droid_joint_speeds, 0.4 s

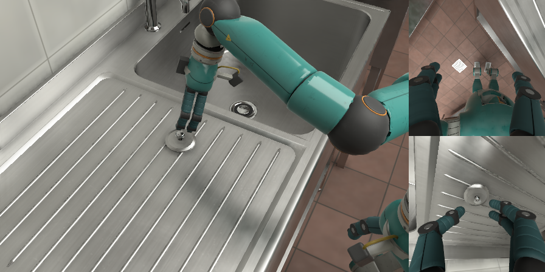R joints 151 2 98 93 85 95 43, 589 -338 350, 30 3 -95, 26 96 11, 44, tips 0 -31 146, 12 30 147, -12 30 147. L joints 158 65 -80 95 -53 109 -20, 439 124 450, 0 0 -100, 0 -100 0, 126, tips 0 75 145, 12 -74 147, -12 -74 147. Torso joints 291. Camera 734 297 1007, -19 -64 -74, -96 28 0

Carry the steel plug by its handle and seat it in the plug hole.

[-0.01, 0.00, 0.01, 0.00, 0.01, -0.01, 0.00, 0.66, 0.000, 0.000, 0.000, 0.000, 0.000, 0.000, 0.000, 0.000, 0.000, 0.00, 0.00, 0.00, 0.00, 0.00, 0.00, 0.00, 0.00, 0.000, 0.000, 0.000, 0.000, 0.000, 0.000, 0.000, 0.000, 0.000, 0.000]
